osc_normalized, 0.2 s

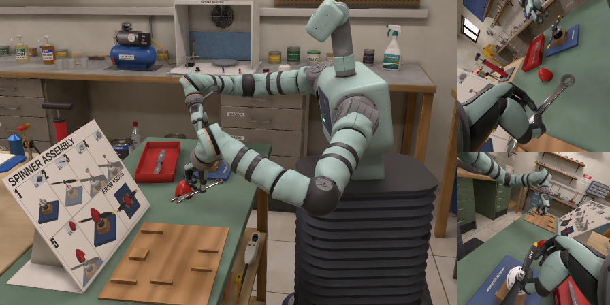R 502 -66 129, -39 11 -91, 26 97 0, 12, tips 15 22 91, 15 57 91, 6 36 62. L 518 286 94, 0 0 -100, -65 76 0, 4, tips 15 -26 91, 16 -48 92, 5 -38 53. Base. Camera 416 1499 683, 1 -93 -36, -100 -1 -1

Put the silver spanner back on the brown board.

[0.000, 0.000, 0.000, 0.000, 0.000, 0.000, 0.70, 0.000, 0.000, 0.000, 0.000, 0.000, 0.000, 0.000, 0.000, 0.000, 0.066, 0.180, -0.025, -0.007, 0.006, 0.186, 1.00, 0.000, 0.000, 0.000, 0.000, 0.000, 0.000, 0.000, 0.000, 0.000, 0.000, 0.000, 0.000]
